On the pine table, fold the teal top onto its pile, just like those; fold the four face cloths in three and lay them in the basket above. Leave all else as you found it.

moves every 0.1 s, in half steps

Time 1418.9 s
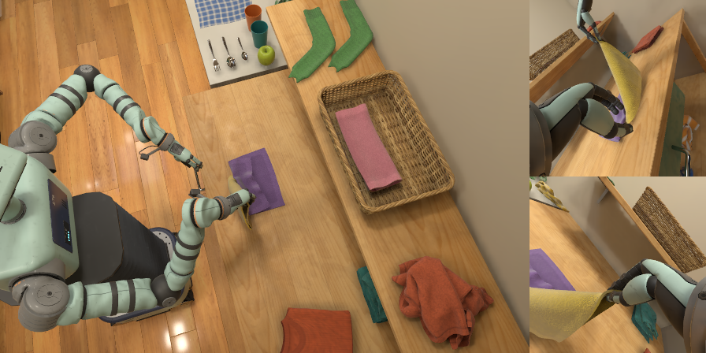C568 R477771339522597512586475546000t513532605i518540605m507544607e417782276 L426803383528595486414531541028t512481605i518441605m504440606e340761448

B499500500
B491502500
B476506500
B462509500
B454510500
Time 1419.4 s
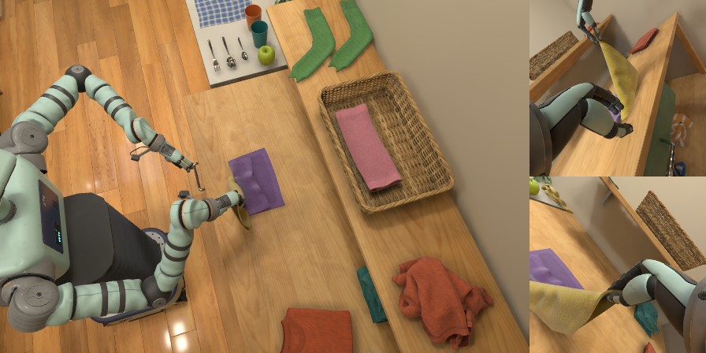C568 R466771338521597512586476546000t513532605i518540605m507544607e407782276 L415804383528595487414531541028t512481605i518441605m504440606e330761448

R485488500498500499500 B455510501
B463508501
B478505500
hold
hold
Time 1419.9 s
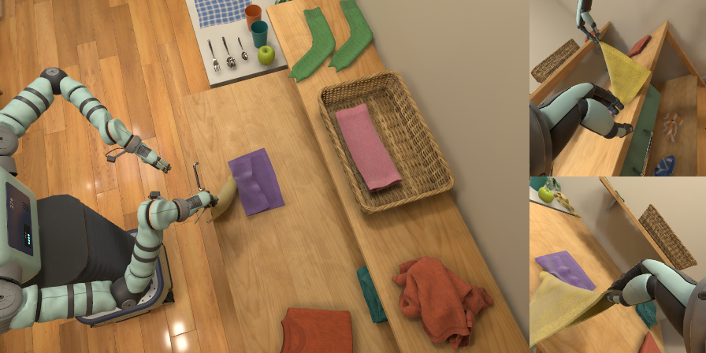C568 R450770338521597511585476546000t513532605i518540605m507544607e391781275 L400803382528595486414531541028t512481605i518441605m504440606e314761447

hold
hold
hold
R486490496
hold
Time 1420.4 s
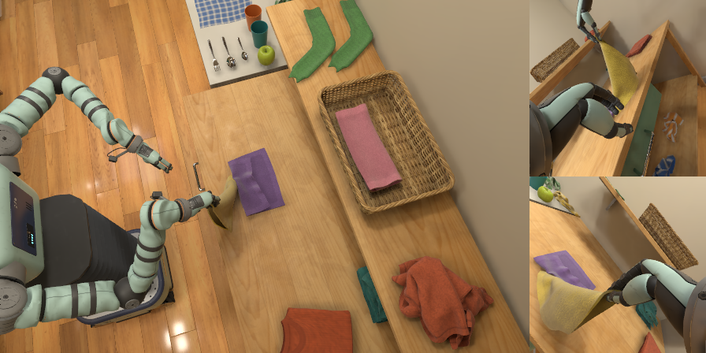C568 R450770337522597511585476546000t513532605i518540605m507544607e391782275 L400803382528595487414531541028t512481605i518441605m504440606e314761447

hold
hold
hold
hold
hold
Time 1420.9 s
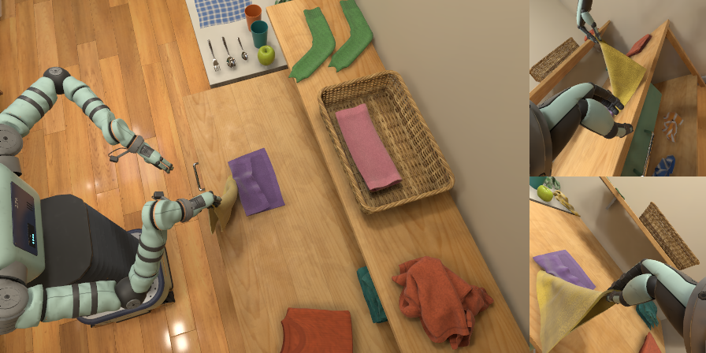C568 R451771338521597511586476546000t513532605i518540605m507544607e391782275 L401803382528595486414531541028t512481605i518441605m504440606e314761447

R495496497
R490498498498500504500 L501498498
R483498499497500505500 L505500498
R478496499497498505500 L505498498
R474496499497498507500 L505498498
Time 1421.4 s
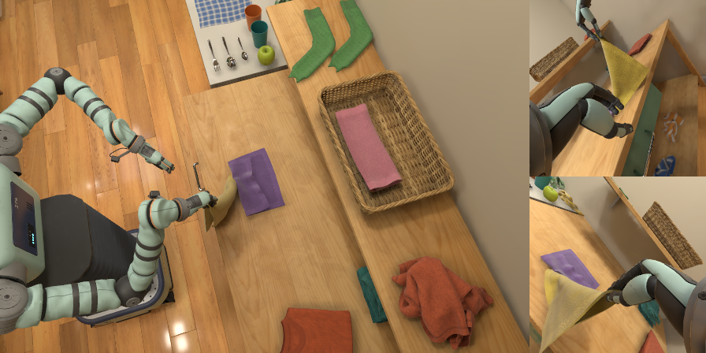C568 R447771338517598510586480547000t513532605i518540605m507544607e391782276 L402804382528595487414531541028t512481605i518441605m504440606e315761447

R474496499496498509500 L506498496
R474494499495498506500 L506498496
R474496499495500506500e498498508 L508500497
R473498501497500507500e502496501 L508500497
R471498500497498507500e503496499 L506500496
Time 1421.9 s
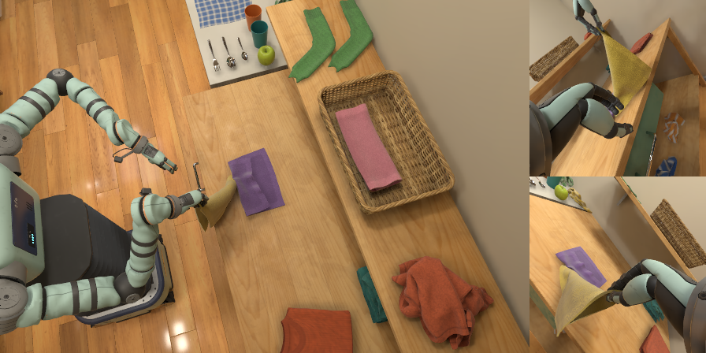C568 R440771338511599506587488549000t513532605i518540605m507544607e390782279 L404804382528595486414531541028t512481605i518441605m504440606e317762446

R472498498497498507500e504496500 L506500496
R476500500497498507500e505496498 L506500496
R480500500497498505500e505494494 L506500496
R486500498e505494489 L506500496
R490502498499500502500e506496487 L504498495
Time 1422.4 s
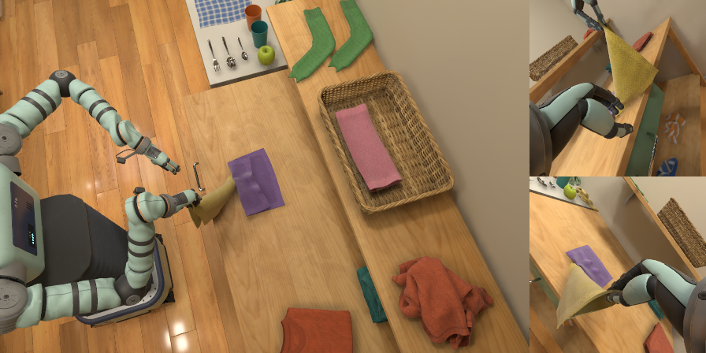C568 R435772338507600504586492550000t513532605i518540605m507544607e391781277 L406805381528595486414531541028t512481605i518441605m504440606e318763445

R495508497 L504498495
R497510497 L504498495
R497512497 L503500497
R496512498 L502500496
R496512498 L500498496
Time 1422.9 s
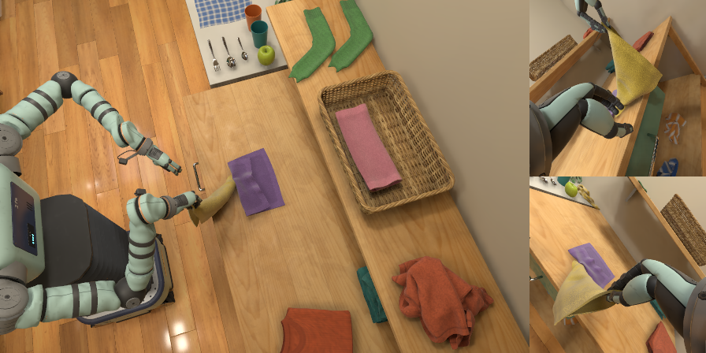C568 R435776338506600504586493550000t513532605i518540605m507544607e390783275 L407806381528595487414531541028t512481605i518441605m504440606e320763444

R497510497 L500498496
R497504497
R499500497
hold
hold
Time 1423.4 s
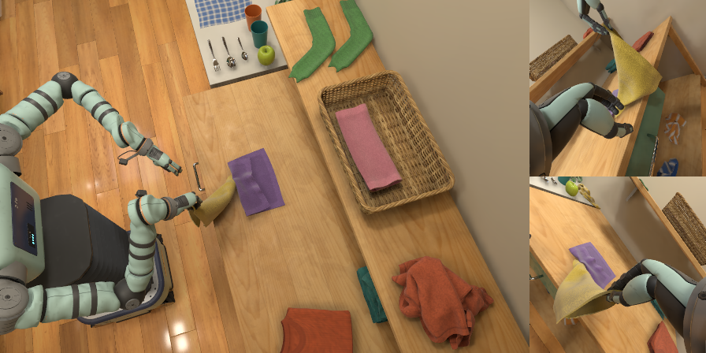C568 R435777338506600504586493550000t513532605i518540605m507544607e390784274 L408806381528595487414531541028t512481605i518441605m504440606e320764444

hold
hold
R497496497
hold
hold
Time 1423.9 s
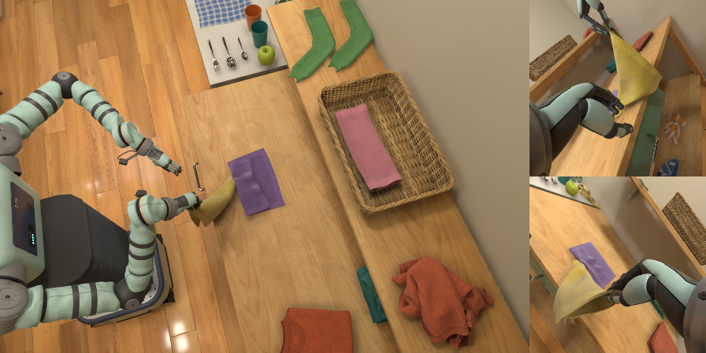C568 R435777338506600504586493550000t513532605i518540605m507544607e390784274 L408806381528595486414531541028t512481605i518441605m504440606e320764444

hold
hold
hold
hold
R502500490500498500500
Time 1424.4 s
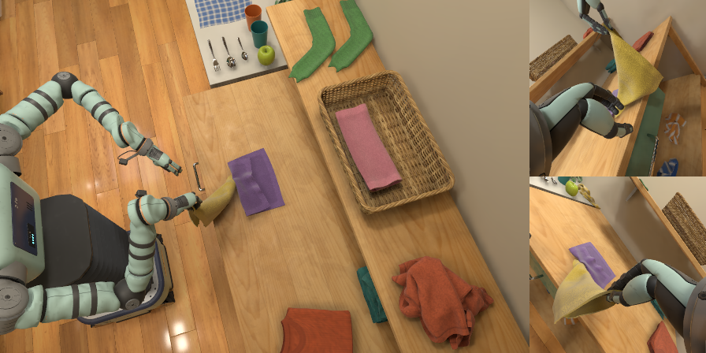C568 R435777338506600504586493550000t513532605i518540605m507544607e390784274 L408806381528595486414531541028t512481605i518441605m504440606e320764444

R509502486500496500500
R512504483499496502500
R512506483499496502500
R512506483500494500500
R515506483500494500500
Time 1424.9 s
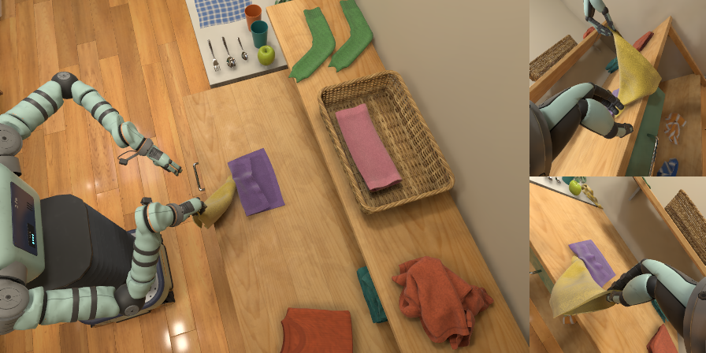C568 R438779334505600503584494554000t513532605i518540605m507544607e390784270 L408806381528595486414531541028t512481605i518441605m504440606e320764444

R515508481499496502500
R516508483499496502500
R518508484500496500500
R520508485500496500500
R520508485499496502500
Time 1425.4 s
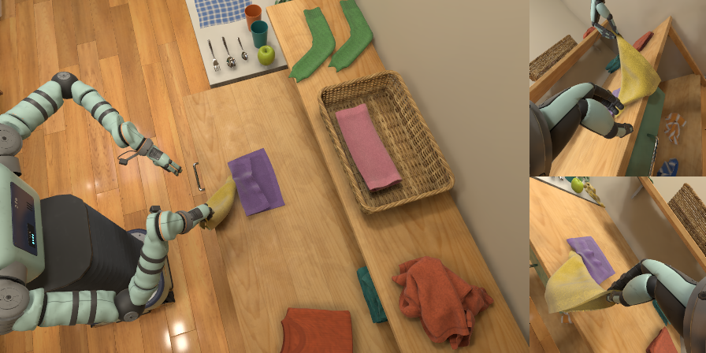C568 R444783330504600503582495557000t513532605i518540605m507544607e391784267 L408806381528595487414531541028t512481605i518441605m504440606e320764444

R523508484499494502500
R525508485
R526508486498496499500
R526510488498496499500
R525510489500496500500
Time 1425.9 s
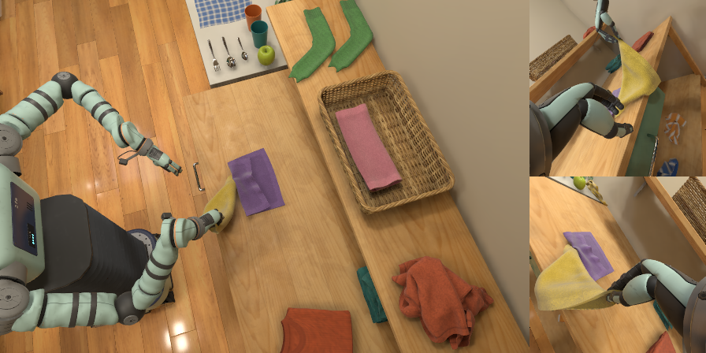C568 R451786327503600502579497561000t513532605i518540605m507544607e392783264 L408806381528595487414531541028t512481605i518441605m504440606e320764444

R525510489500496500500
R526512488500496500500
R525512489500496500500
R524512491501496498500
R524512491501496498500
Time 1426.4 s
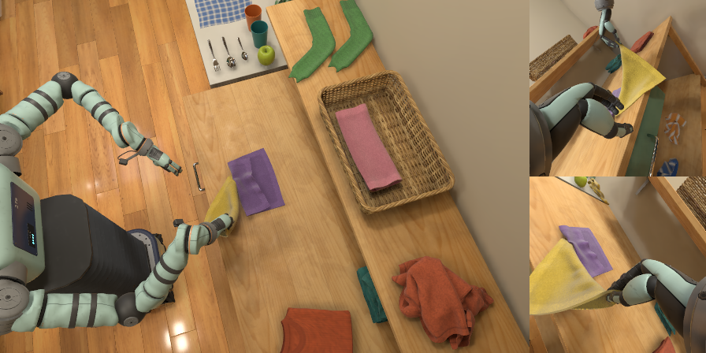C568 R459790324503600502577496564000t513532605i518540605m507544607e393781263 L408806381528595487414531541028t512481605i518441605m504440606e320764444

R522512490
R521512492500498500500
R520514494500496500500
R519514493
R519512493
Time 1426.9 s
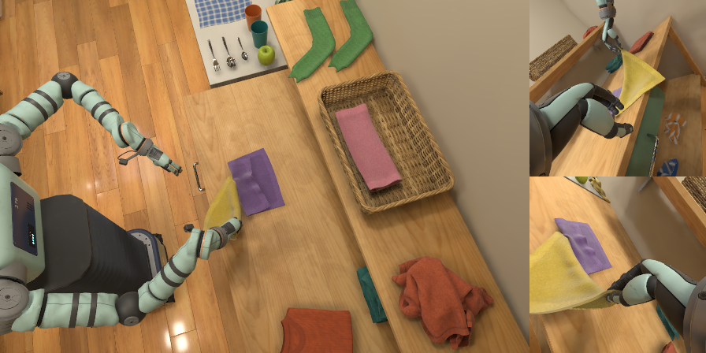C568 R465795323502600502575497566000t513532605i518540605m507544607e394780264 L408806381528595487414531541028t512481605i518441605m504440606e320764444

R516512494501498498500
R515514496
R515514496
R512512497
R511510496500498500500
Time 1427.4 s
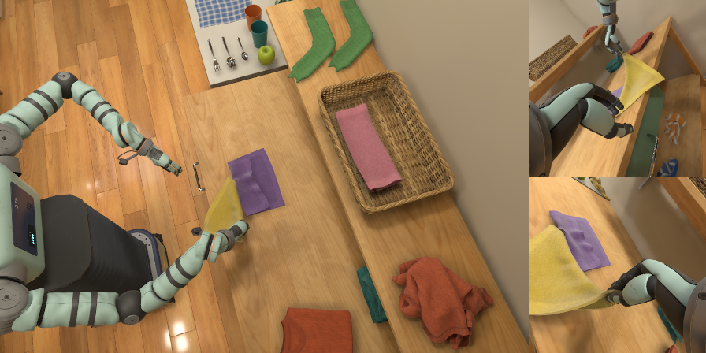C568 R470799322503600502574496567000t513532605i518540605m507544607e395778265 L408806381528595487414531541028t512481605i518441605m504440606e320764444

R510510498
hold
R499498497
hold
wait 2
R498498499
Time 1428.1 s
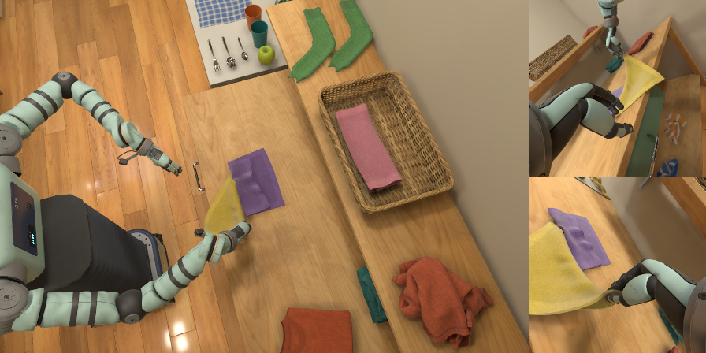C568 R471801321503600502574496567000t513532605i518540605m507544607e395778265 L408806381528595487414531541028t512481605i518441605m504440606e320764444

B502499500
B510495500
B520490500
B524488500
B517492500
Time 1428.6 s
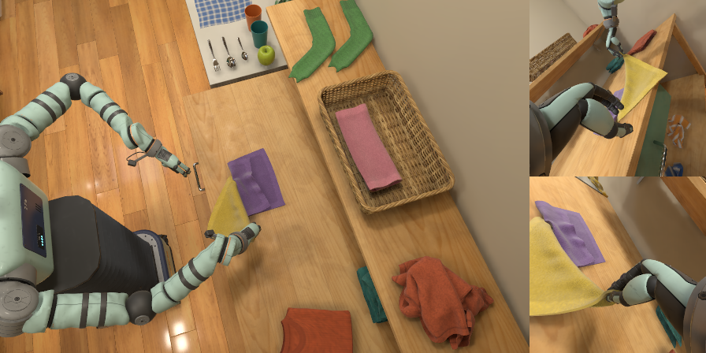C568 R481802320502600502574497567000t513532605i518540605m507544607e403777264 L417806379528595486414531541028t512481605i518441605m504440606e328764442

hold
hold
hold
hold
hold
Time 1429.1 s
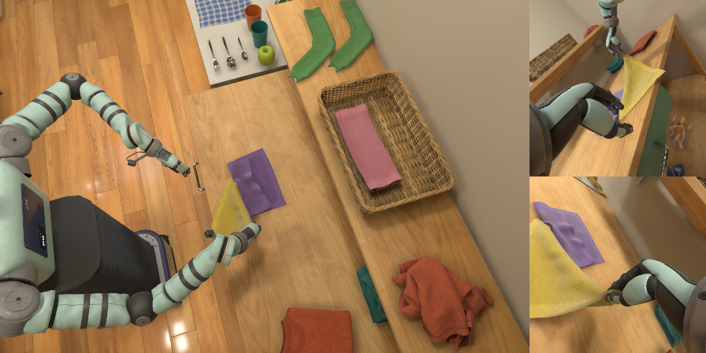C568 R479800320503600502574496567000t513532605i518540605m507544607e404778263 L416805379528595487414531541028t512481605i518441605m504440606e329764443

R510506498
hold
hold
hold
hold
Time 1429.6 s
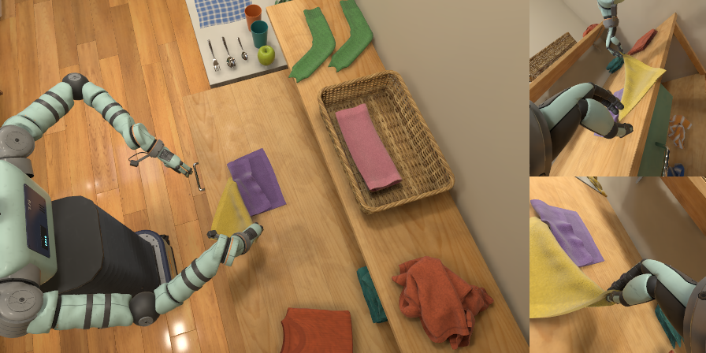C568 R480801320503600502574496567000t513532605i518540605m507544607e404778263 L417806379528595487414531541028t512481605i518441605m504440606e329764443

hold
L501504483499494497500
L501508465497486492500t500501500i500499501m500499500
L500508458496482489500
L499510455497480488500i500499500
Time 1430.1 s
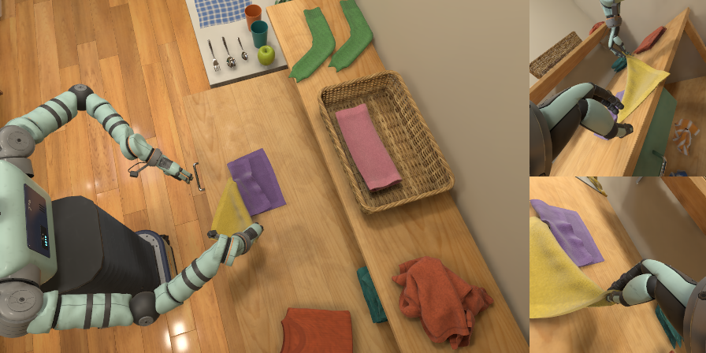C568 R481801320503600502574496567000t513532605i518540605m507544607e404778264 L418808372534593487412537531029t512482605i518440606m504439606e329774438

L498512451497480488500
L501514450498480486500
L503516446499478484500
L504518443497478483500
L507522437498476481500e495574410
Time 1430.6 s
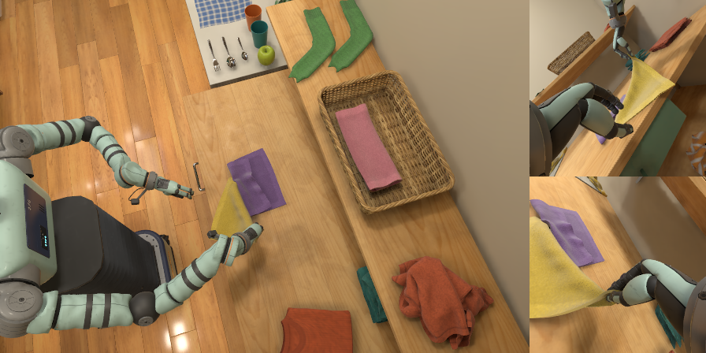C568 R481801320503600502574496567000t513532605i518540605m507544607e404778264 L419812359547588492413548514030t512482605i518439605m504439606e328797420

L508526435498476479500
L507528433498478479500
L509528433500478480500
L509526438501478478500e498532409
L510526445502480481500
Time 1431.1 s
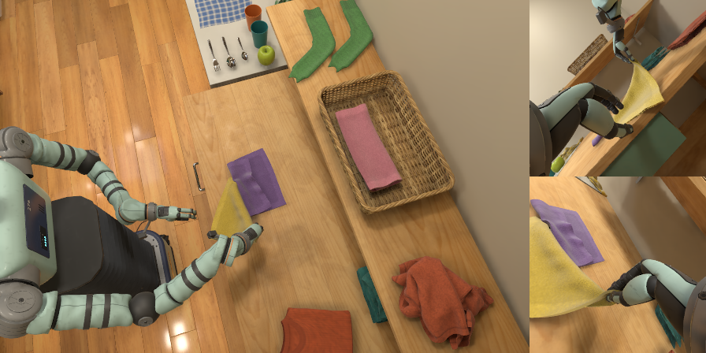C568 R481801320503600503574496567000t513532605i518540605m507544607e404778264 L423821341565576505424565494030t512482605i518439605m504439606e325811393

L511522452503482484500
L512518459502484486500
L514516465502486486500
L514516469503488488500
L514514474502488490500
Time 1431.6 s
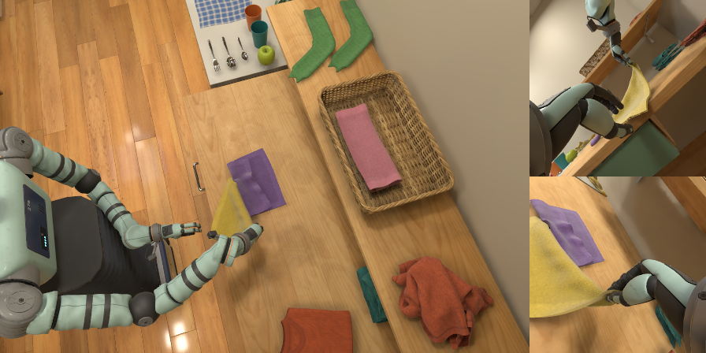C568 R481801320503600503574496567000t513532605i518540605m507544607e404778264 L427826331572568516434573486030t512482605i518439605m504439606e328813375

L517512477502488492500e531488466
L517510482502490492500e536486475
L517510486502492492500e531486477
L516508490501494494500e527486479
L512504492502496496500e523486484
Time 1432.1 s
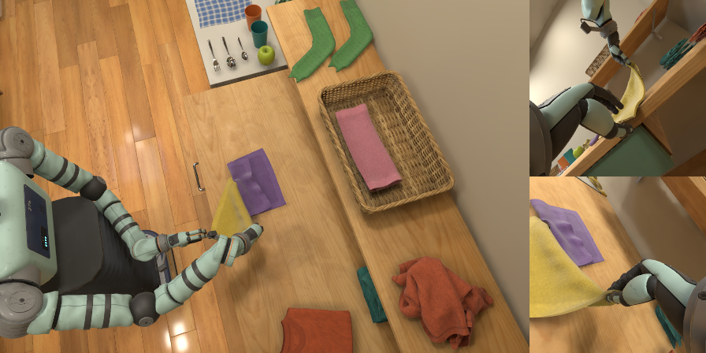C568 R481801320503600503574496567000t513532605i518540605m507544607e404778264 L432830326575562524441579481030t512482605i518439605m504439606e335809367

L506500496
hold
hold
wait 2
L497498503
L497498505
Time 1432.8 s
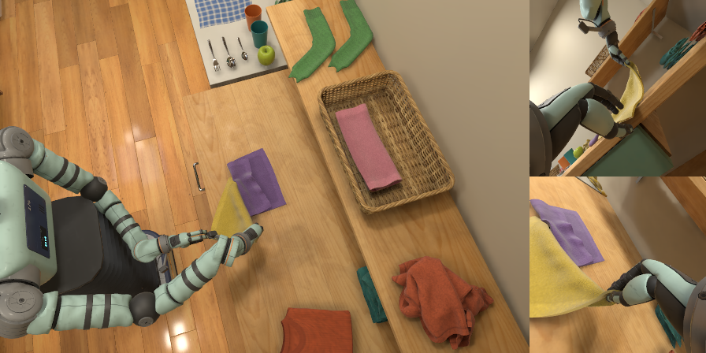C568 R481801320503600503574496567000t513532605i518540605m507544607e404778264 L433830326575562524441579481030t512482605i518439605m504439606e337809366

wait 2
L497496501
hold
L500500500501498498500
L506504501e516490494
L512506503499498497500e523488497
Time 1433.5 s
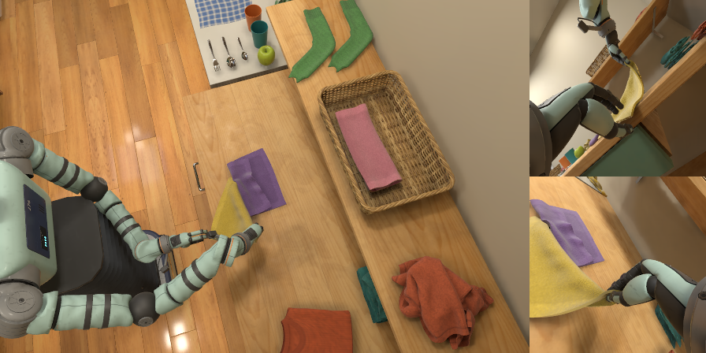C568 R481801320503600503574496567000t513532605i518540605m507544607e404778264 L434831326575561525442579481030t512482605i518439605m504439606e338808366

L515504505500498496500e524486496
L514504502e523486493
L514502502501500498500e522486495
L515498505501500498500e521488497
L513494506e520488500
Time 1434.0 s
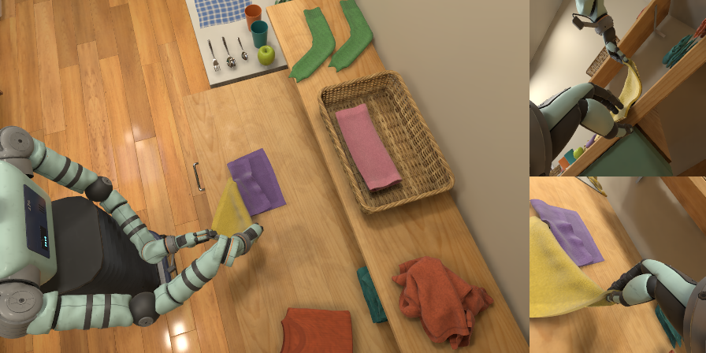C568 R481801320503600503574496567000t513532605i518540605m507544607e404778264 L439833327577559527445581481030t512482605i518439605m504439606e344804365

L513490506e519488502
L510490507e518488504
L508490506e518490504
L507490503e516490503
L507490503e514492502
